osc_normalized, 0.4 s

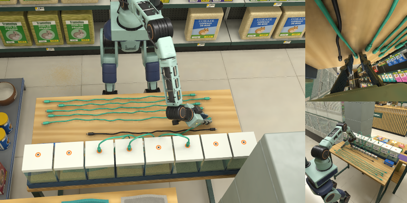R 540 342 823, -28 65 -70, -92 -39 0, 24. Camera 1407 -89 2280, -56 10 -82, 9 99 6

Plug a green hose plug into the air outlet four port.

[0.000, 0.005, -0.008, 0.006, -0.001, 0.002, 0.80]
